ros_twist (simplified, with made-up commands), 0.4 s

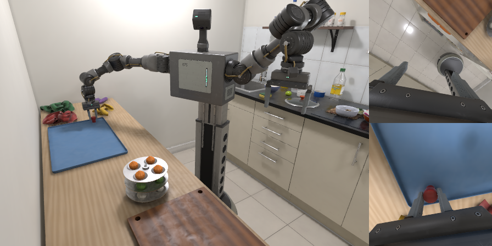R 321 -743 38, -1 0 -100, 91 -42 -1, 32. L 388 527 390, 0 0 -100, 0 -100 0, 110. Base. Camera 1187 655 643, -76 -52 -39, -57 82 0

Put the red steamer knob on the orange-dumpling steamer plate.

right_twist: {linear: {x: 0.029, y: 0.053, z: 0.118}, angular: {x: 0.00, y: 0.00, z: 0.11}}
right_gripper: {position: 0.001}
left_twist: {linear: {x: 0.000, y: 0.000, z: 0.000}, angular: {x: 0.00, y: 0.00, z: 0.00}}
left_gripper: {position: 0.110}
cmd_vel: {linear: {x: 0.000, y: 0.000}, angular: {z: 0.000}}
